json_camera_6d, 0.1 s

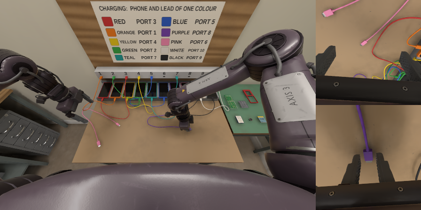R 185 137 648, 39 59 71, 19 -80 56, 26. L -359 28 539, 24 53 81, -12 -82 56, 110. Base. Head 0 55. Camera 636, 0 -57 -82
{"right": {"position": [0.185, 0.137, 0.648], "rotation": [-0.902, 0.082, 0.424, 0.192, -0.803, 0.564], "gripper": 0.026}, "left": {"position": [-0.359, 0.028, 0.539], "rotation": [-0.962, 0.236, 0.137, -0.121, -0.817, 0.563], "gripper": 0.110}, "base": [0.000, 0.000, 0.000], "head": [-0.002, 0.961]}

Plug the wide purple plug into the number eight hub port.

{"right": {"position": [0.185, 0.143, 0.656], "rotation": [-0.903, 0.081, 0.422, 0.189, -0.807, 0.559], "gripper": 0.026}, "left": {"position": [-0.359, 0.028, 0.538], "rotation": [-0.962, 0.236, 0.137, -0.121, -0.817, 0.563], "gripper": 0.110}, "base": [0.000, 0.000, 0.000], "head": [-0.002, 0.961]}
